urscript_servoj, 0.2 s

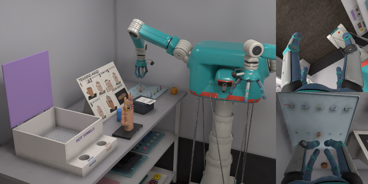R joints 154 101 66 102 71 52 55, -194 -622 133, 1 -1 -100, 66 -75 2, 21, tips 0 -17 123, 17 0 123, 0 17 123, -17 0 123. L joints 102 46 -70 82 -73 101 -30, 488 147 349, 0 0 -100, 0 -100 0, 126, tips 0 73 123, 73 0 123, 0 -73 123, -73 0 123. Torso joints 458. Base. Camera 2021 205 921, -87 -33 -36, -36 93 0
servoj([2.6811, 1.7546, 1.1454, 1.7802, 1.2330, 0.9136, 0.9548]) # right
rq_move(213) # right
set_thumb([0.000, -0.017, 0.123]) # right
set_index([0.017, 0.000, 0.123]) # right
set_middle([0.000, 0.017, 0.123]) # right
set_ring([-0.017, 0.000, 0.123]) # right
servoj([1.7841, 0.8067, -1.2249, 1.4364, -1.2804, 1.7698, -0.5225]) # left
rq_move(0) # left
set_thumb([0.000, 0.073, 0.123]) # left
set_index([0.073, 0.000, 0.123]) # left
set_middle([0.000, -0.073, 0.123]) # left
set_ring([-0.073, 0.000, 0.123]) # left
set_torso([0.458])
set_base([0.000, 0.000, 0.0000])

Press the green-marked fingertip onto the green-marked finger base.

servoj([2.6960, 1.8592, 1.1540, 1.7098, 1.3001, 0.8860, 0.9273]) # right
set_base([0.000, 0.000, 0.0003])
